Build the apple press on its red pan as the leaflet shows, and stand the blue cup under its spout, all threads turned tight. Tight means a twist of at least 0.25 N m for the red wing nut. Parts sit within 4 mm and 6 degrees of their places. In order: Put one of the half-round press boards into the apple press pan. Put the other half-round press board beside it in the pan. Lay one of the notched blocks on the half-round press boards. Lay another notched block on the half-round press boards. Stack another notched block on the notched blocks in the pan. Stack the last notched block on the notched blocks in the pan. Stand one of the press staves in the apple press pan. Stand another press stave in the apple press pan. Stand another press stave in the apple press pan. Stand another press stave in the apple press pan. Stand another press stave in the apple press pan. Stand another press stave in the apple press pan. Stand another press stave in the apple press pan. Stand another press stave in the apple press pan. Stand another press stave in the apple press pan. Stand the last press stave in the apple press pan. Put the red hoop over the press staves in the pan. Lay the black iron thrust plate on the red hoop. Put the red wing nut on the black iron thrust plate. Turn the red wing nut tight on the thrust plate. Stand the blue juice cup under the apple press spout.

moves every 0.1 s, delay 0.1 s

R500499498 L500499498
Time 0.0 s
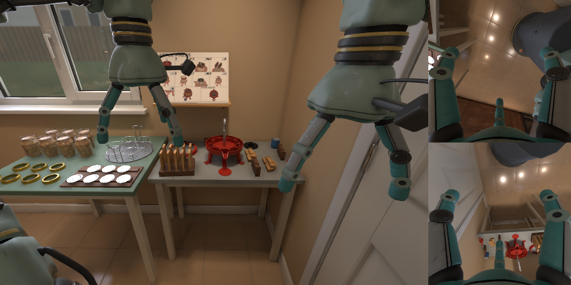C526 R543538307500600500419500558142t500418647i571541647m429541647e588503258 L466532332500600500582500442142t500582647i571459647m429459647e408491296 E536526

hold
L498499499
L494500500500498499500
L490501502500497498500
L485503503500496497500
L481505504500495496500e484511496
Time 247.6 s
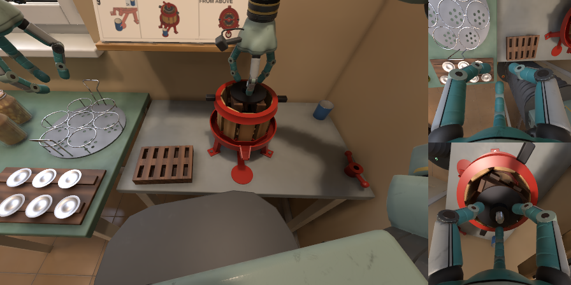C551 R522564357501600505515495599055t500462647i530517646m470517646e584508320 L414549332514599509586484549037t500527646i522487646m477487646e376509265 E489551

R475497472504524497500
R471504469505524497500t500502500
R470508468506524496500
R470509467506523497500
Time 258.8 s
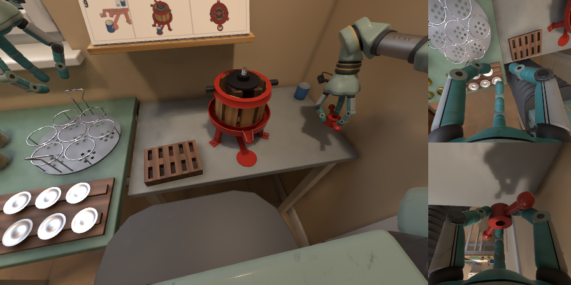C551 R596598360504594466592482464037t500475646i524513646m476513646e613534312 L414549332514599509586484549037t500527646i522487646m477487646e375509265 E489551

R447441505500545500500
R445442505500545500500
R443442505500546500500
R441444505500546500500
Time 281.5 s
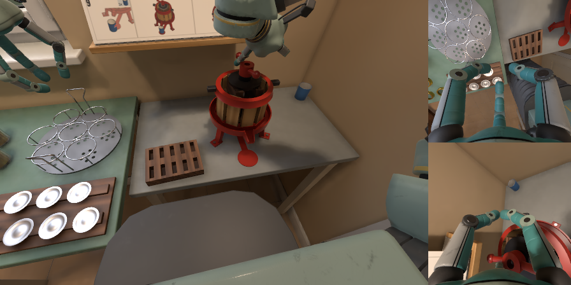C551 R544551379559550564481585451076t500492647i508505647m395562617e573497317 L415549332514599509586483549037t500527646i522487646m477487646e377509266 E489551

Rm503499504
R516500500m501495505
Rm499492504
Rm499492504
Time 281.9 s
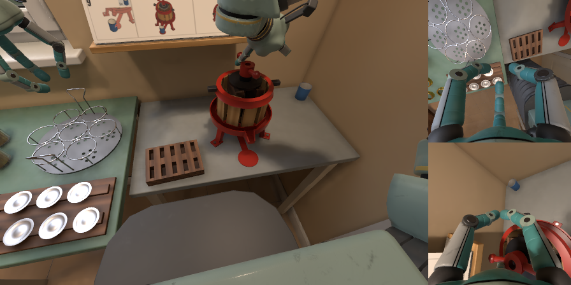C551 R545551379559550563480585451076t500492647i508505647m396563617e574497317 L415549332514599509586483549037t500527646i522487646m477487646e378508266 E489551

Rm499491504
hold
R512499501m501494504
R502498498m502497505
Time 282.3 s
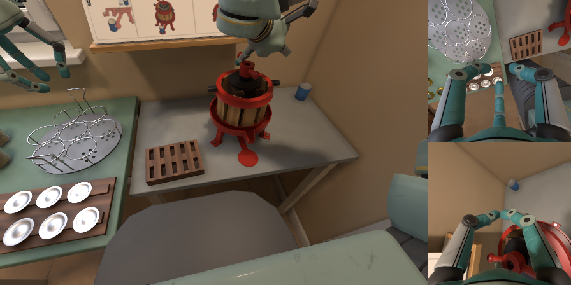C551 R545551378559550564481585450076t500492647i508505647m394558618e574497317 L415549332514599509586483549037t500527646i522487646m477487646e378508266 E489551

R490497494m504500505
R480492487m506502505e467495504
R474486481m508504505
R469478480m507504504
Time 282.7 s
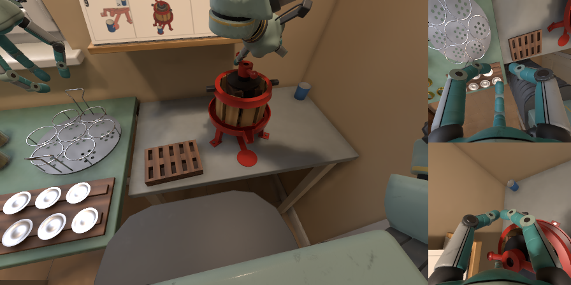C551 R539550375561549562480585452073t500492647i508505647m400559623e565495317 L414548332514599509586484549037t500527646i522487646m477487646e375509265 E489551

R469474485m503499503
R478479492m500496502
R489488496
hold
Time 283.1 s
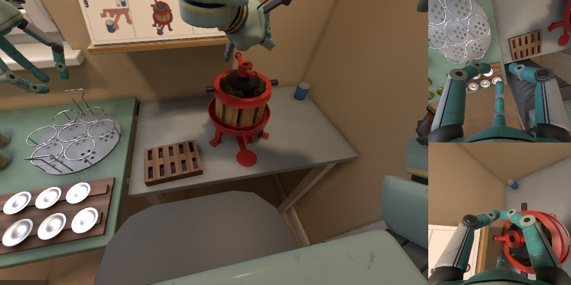C551 R531544372562548562480586453071t500492647i508505647m403558626e558491315 L414549332514599509586483549037t500527646i522487646m477487646e376509266 E489551

Rm500499500
hold
hold
Re496499499
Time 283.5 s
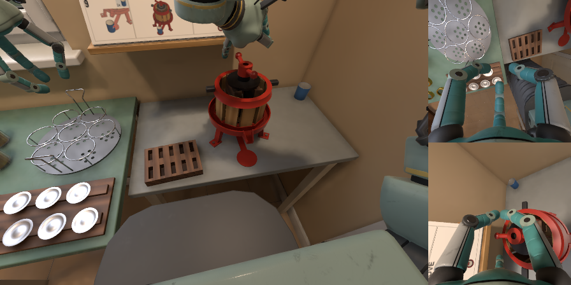C551 R531543372562548562480586453070t500492647i508505647m403556627e557491315 L414549332514599509586484549037t500527646i522487646m477487646e376509266 E489551

Re493493494
Re488487489
Re485484485
R501498499e482483484
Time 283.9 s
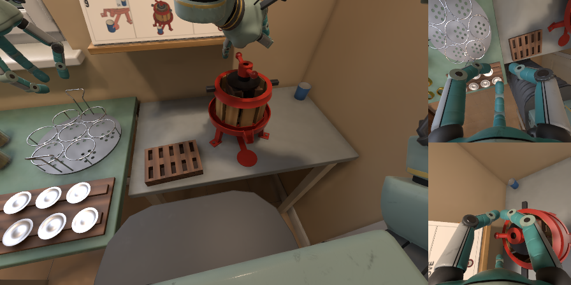C551 R531543372562548562480586453070t500492647i508505647m404556628e555487311 L414549332514599509586483549037t500527646i522487646m477487646e376509265 E489551

Re484486485
hold
hold
hold
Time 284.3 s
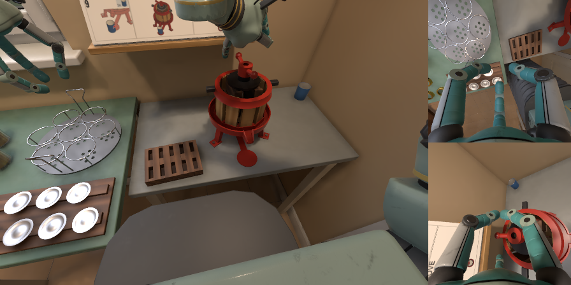C551 R531543372562548562480586453070t500492647i508505647m404556628e551483307 L414549332514599509586483549037t500527646i522487646m477487646e376509266 E489551

hold
R522500500500500506500t500476501i523513500m556467522
R542502501500499511500t500470500i530517500m559466519
R564509507499498518500t500468500i530517500m547473512
